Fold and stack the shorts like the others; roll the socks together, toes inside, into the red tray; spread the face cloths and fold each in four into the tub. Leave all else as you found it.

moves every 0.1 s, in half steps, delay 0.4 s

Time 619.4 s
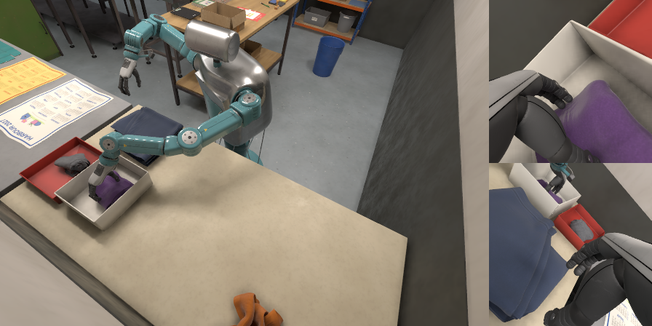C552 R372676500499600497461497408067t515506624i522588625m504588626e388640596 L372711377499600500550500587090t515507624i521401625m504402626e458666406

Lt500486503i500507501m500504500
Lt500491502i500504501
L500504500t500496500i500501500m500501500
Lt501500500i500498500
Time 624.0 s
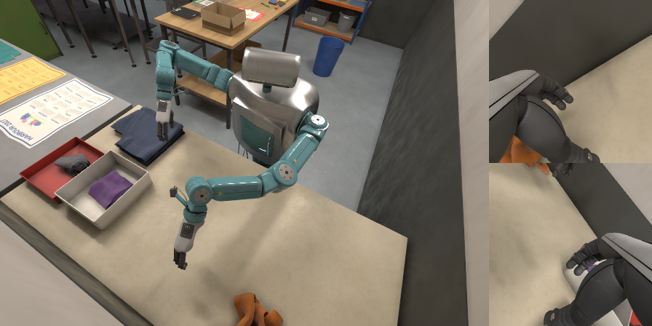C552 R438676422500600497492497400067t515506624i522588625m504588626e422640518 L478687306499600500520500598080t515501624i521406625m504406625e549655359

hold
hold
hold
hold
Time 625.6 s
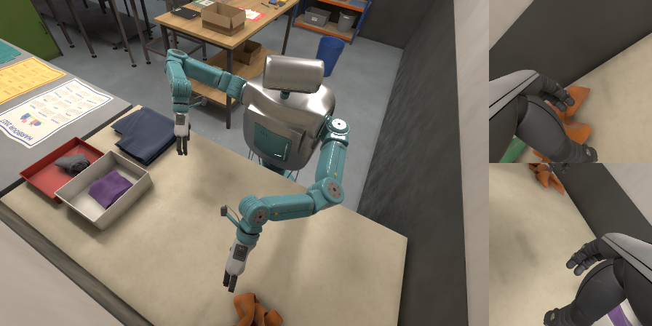C552 R452676411500600496497496400067t515506624i522588625m504588626e431640505 L507687295496600493530508595067t515494625i521413626m504411625e582660348

L543502485490526505500t500498500i500505500m500505500
L542502483490524505500t500495500i500505500m500505500
L540502482489522506500t500497500i500505500m500505500e564506503
L541504481489522506500t500494500i500505500m500505500
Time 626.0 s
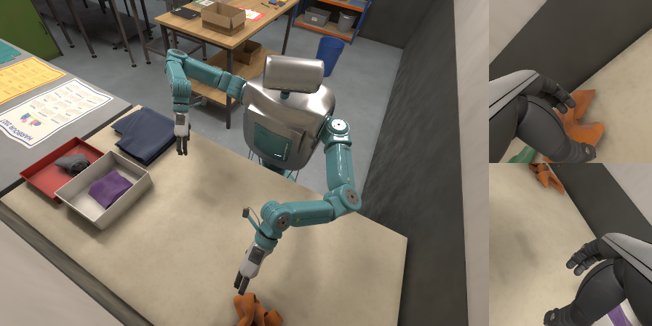C552 R452676411500600496497497400067t515506624i522588625m504588626e431640505 L515687292492599487544516588060t515491625i521417626m504415626e593663346

L545508479492522506500t500496500i500505500m500505500
L548510476493522507500t500494500i500506500m500506500
L549514474492520509500i500505500m500505500
L549516474492520509500t500493500i500506500m500506500
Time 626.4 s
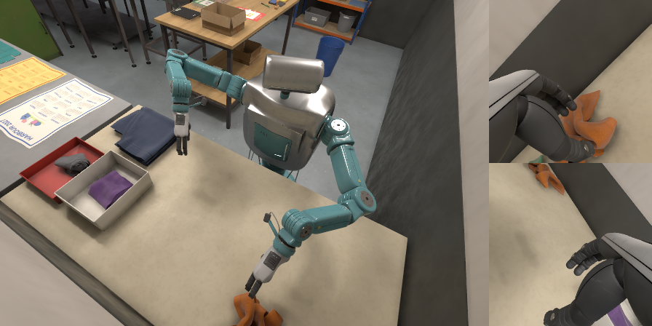C552 R452676411500600496497496400067t515506624i522588625m504588626e431640505 L524688288484597480560525576048t515486625i521424626m504421626e610666346

L549520474495520509500i500505500m500506500
L547522475495520509500t500494500i500506500m500506500
L541522478492520509500t500494500i500505500m500506500
L537520479492520509500t500494500i500506500m500506500
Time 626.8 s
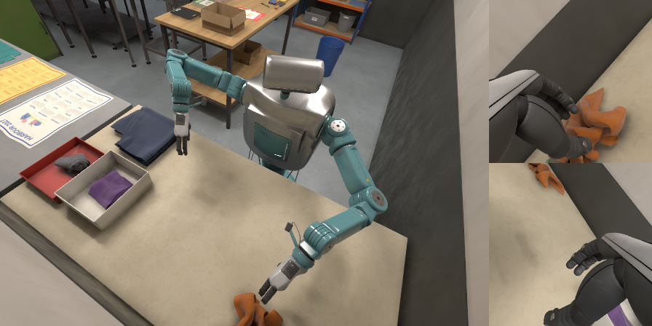C552 R452676411500600496497497400067t515506624i522588625m504588626e431640505 L534690282475594478569533564035t515480625i521430626m504428626e621669348

L532522483492520509500t500494500m500506500
L525526484492520509500t500494500i500504500m500505500
L519540482492518509500t500495499i500504499m500502499
L513552479493514507500t501489497i500507498m500504499
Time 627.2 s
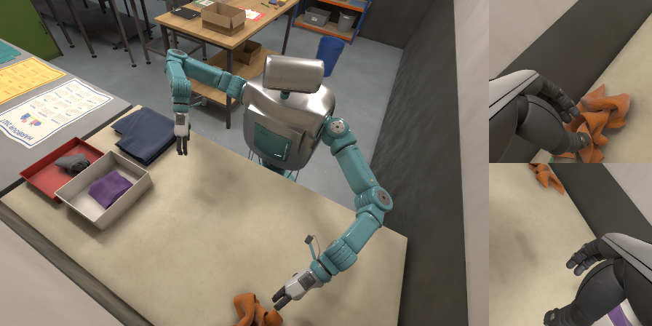C552 R452676411500600496497497400067t515506624i522588625m504588626e431640505 L542694278467592478574540554023t515474625i521436626m504434626e626671350

L506548481496510504500t500498500i500501500m500501500
L501530487497506503500i500498500
L500514494
L499504499i500498500
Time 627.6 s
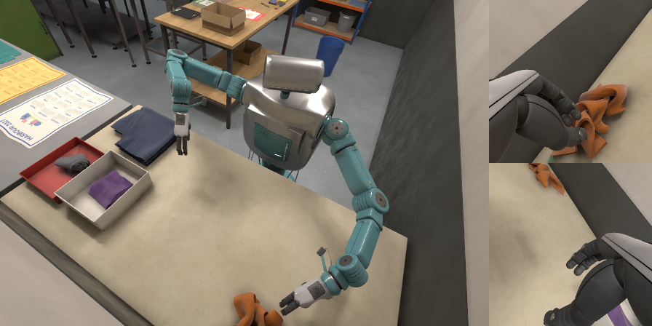C552 R452676411500600496497497400067t515506624i522588625m504588626e431640505 L547701274458588478578548541011t515467625i521441625m504440625e626676352

L500500500500500500500
hold
hold
L499500499499500501500
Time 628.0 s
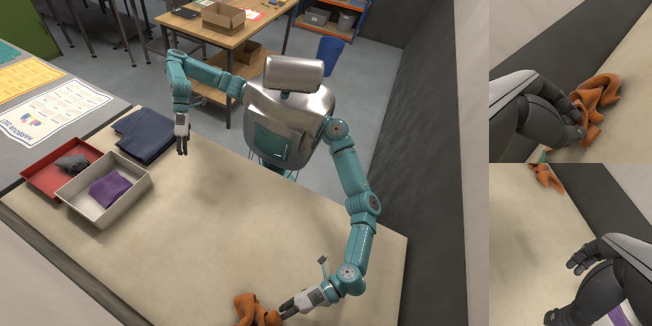C552 R452676411500600497497497400067t515506624i522588625m504588626e430640505 L547706272455587479578550537010t515466625i521441625m504441625e622681352

L496502496
L491506495498500506500
L486506495495500509500t500501500m500499500
L483510493495500512500
L484512491494500513500
L481514491492500515500
